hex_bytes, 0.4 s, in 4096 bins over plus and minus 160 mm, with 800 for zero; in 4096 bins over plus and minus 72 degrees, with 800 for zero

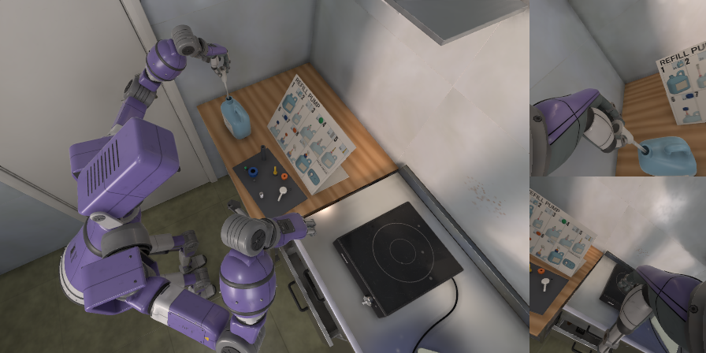R 27 713 202, 0 100 0, 92 0 40, 96, tips 15 -12 123, 21 106 124, 4 106 125, -13 107 122. L -199 752 865, 3 100 1, -61 3 -79, 14, tips 15 -31 124, 24 -60 125, 6 -60 125, -10 -42 56. Base. Camera 1870, -4 88 46, 100 5 0

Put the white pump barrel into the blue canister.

8008008008008008000008008008008008008008008008008008008007EF819B7C80A80B800FF2800800800800800800800800800800800800800800800
